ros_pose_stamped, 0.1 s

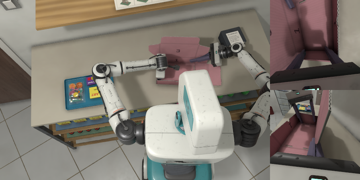R 559 -99 885, 4 87 -48, 100 -4 2, 3. L 500 91 877, 33 0 -94, -94 5 -33, 87. Base. Camera -185 132 2240, 38 7 -92, 2 -100 -7
right_pose: {position: {x: 0.5586, y: -0.0993, z: 0.8849}, orientation: {x: -0.617, y: -0.601, z: -0.373, w: 0.346}}
right_gripper: {position: 0.0025}
left_pose: {position: {x: 0.5003, y: 0.0912, z: 0.8769}, orientation: {x: -0.679, y: 0.715, z: -0.117, w: 0.120}}
left_gripper: {position: 0.0874}
base: {forward: 0.0000, left: 0.0000, turn_left: 0.000}

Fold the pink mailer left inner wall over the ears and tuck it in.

right_pose: {position: {x: 0.5600, y: -0.1072, z: 0.8818}, orientation: {x: -0.614, y: -0.606, z: -0.369, w: 0.346}}
right_gripper: {position: 0.0000}
left_pose: {position: {x: 0.5005, y: 0.0923, z: 0.8807}, orientation: {x: -0.669, y: 0.718, z: -0.132, w: 0.141}}
left_gripper: {position: 0.0879}
